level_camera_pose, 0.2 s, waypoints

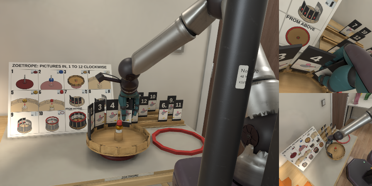R -34 350 927, 2 100 -1, -2 1 100, 0, tips 15 39 125, 21 55 125, 4 52 126, -12 49 122, -28 49 109. Base. Camera 460, 2 26 97, 100 -8 0
R491588482502600499498501600000t500500500i500500500m500500500r500500500l500500500 B500500500

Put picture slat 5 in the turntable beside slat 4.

R491589482504600499498501600000t499508498i500496498m500499499r500498499
